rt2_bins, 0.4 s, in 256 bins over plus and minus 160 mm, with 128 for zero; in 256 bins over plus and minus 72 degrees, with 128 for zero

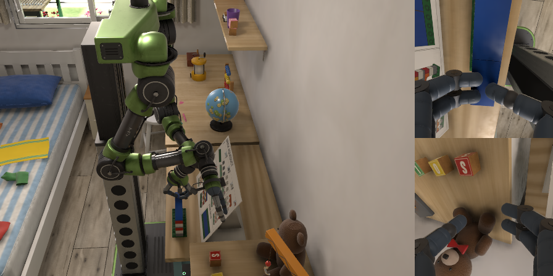R 292 -390 279, 28 -47 -84, 11 88 -46, 45, tips 0 -31 145, 12 31 147, -12 30 146. L 136 -138 113, 0 -1 -100, -100 1 0, 3, tips 0 10 127, 12 -10 129, -12 -10 129. Base. Camera 137 -1271 1305, 8 79 -61, 100 -9 2

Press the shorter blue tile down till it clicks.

0 128 128 128 128 128 128 165 128 128 128 128 128 128 128 128 128 128 128 127 128 128 128 255 128 124 125 128 131 126 128 130 126 128 128 128
